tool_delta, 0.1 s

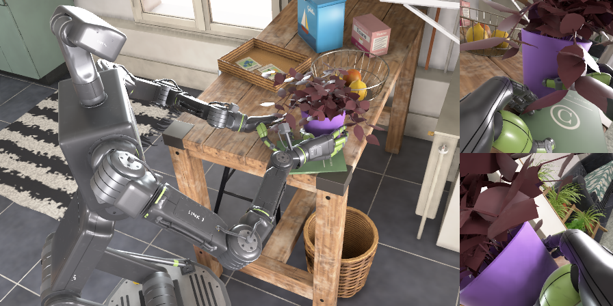R 196 880 1085, 23 24 94, 97 -11 -21, 96, tips 14 -15 121, 20 109 123, 4 109 123, -12 104 121, -28 103 103. L 76 925 1089, 58 56 -59, -78 16 -60, 42, tips 17 -16 125, 21 -73 126, 4 -74 125, -12 -89 122, -34 -117 92. Camera 949, -7 66 75, 99 10 0

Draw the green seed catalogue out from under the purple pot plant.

R501500499500500500497t502505501i500497501m500500500r500500500l500500500 L496505506498499501501t493501497i500500500m499501501r498505500l500499500
